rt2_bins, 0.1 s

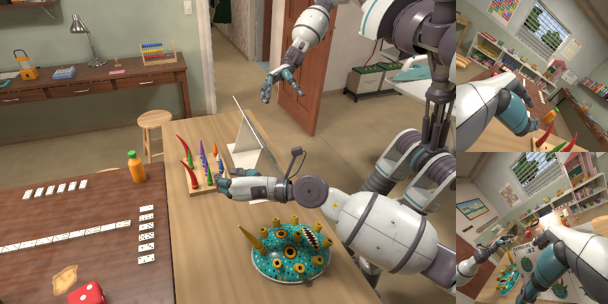R 382 -282 1076, -1 91 -42, 100 2 0, 119, tips 21 -14 152, 30 130 154, 6 130 154. L 684 76 1019, 35 -88 -34, -94 -35 -6, 14, tips 22 -34 153, 23 -82 154, 8 -54 93. Base. Camera 763 662 1541, -12 -79 -60, -98 18 -4

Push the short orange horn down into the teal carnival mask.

0 128 128 128 128 128 128 0 128 128 128 128 128 128 128 128 128 133 115 129 134 125 115 224 128 128 128 128 128 128 128 128 128 128 128 128
